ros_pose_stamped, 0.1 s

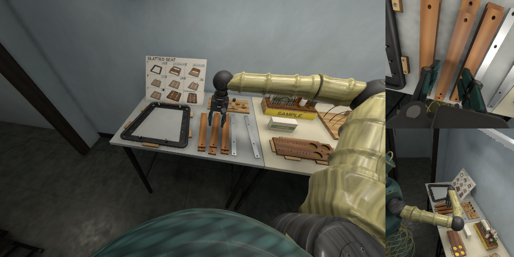R 625 -324 82, 0 0 -100, -49 -87 0, 52. Base. Head -18 45. Camera 128 -26 593, 67 -22 -71, -31 -95 0
pose: {position: {x: 0.6248, y: -0.3236, z: 0.0818}, orientation: {x: -0.968, y: 0.253, z: 0.002, w: 0.001}}
gripper: {position: 0.0515}
base: {forward: 0.0000, left: 0.0000, turn_left: 0.000}
head: {pan: -0.316, tilt: 0.785}

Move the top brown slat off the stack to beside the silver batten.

pose: {position: {x: 0.6256, y: -0.3262, z: 0.0760}, orientation: {x: -0.967, y: 0.253, z: 0.000, w: 0.002}}
head: {pan: -0.314, tilt: 0.785}
